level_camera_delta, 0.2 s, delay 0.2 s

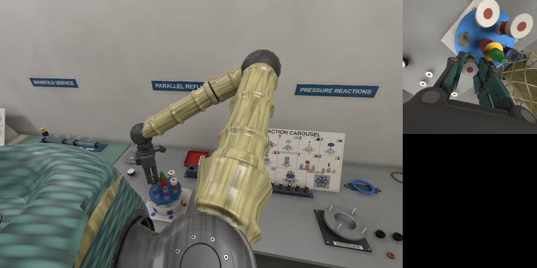R -245 612 614, 0 100 0, 31 0 -95, 27. Base. Camera 789, -2 54 84, 100 4 0

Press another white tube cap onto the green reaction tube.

R501489500500500500487 B500500500
